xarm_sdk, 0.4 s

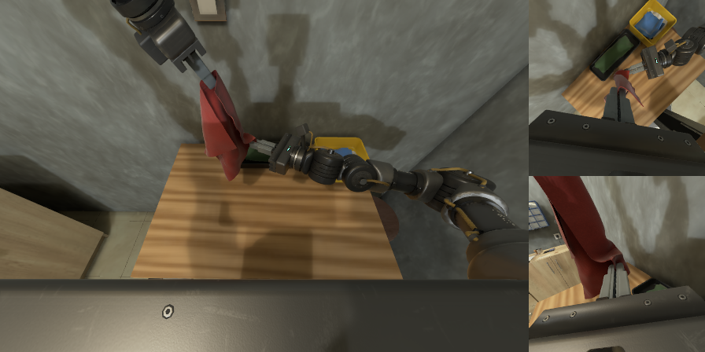R 502 28 225, 46 88 -7, 89 -46 3, 2. L 473 106 426, 33 -30 -89, -84 -52 -13, 2. Base. Head 0 55. Camera 122 0 603, 57 0 -82, 0 -100 0
right.set_servo_cartesian([501.6, 27.8, 225.0, 155.5, -85.7, 86.9])
right.set_gripper_position(15)
left.set_servo_cartesian([472.7, 106.4, 426.5, -171.6, -25.2, -61.7])
left.set_gripper_position(15)
base.move(0.0, 0.0, 0.0)
head.move(0.0, 55.1)

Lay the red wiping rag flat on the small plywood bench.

right.set_servo_cartesian([494.2, -8.6, 262.0, 167.6, -71.2, 82.0])
right.set_gripper_position(0)
left.set_servo_cartesian([471.5, 119.7, 391.6, -175.4, -36.4, -66.0])
left.set_gripper_position(0)
base.move(0.1, 0.0, 0.0)
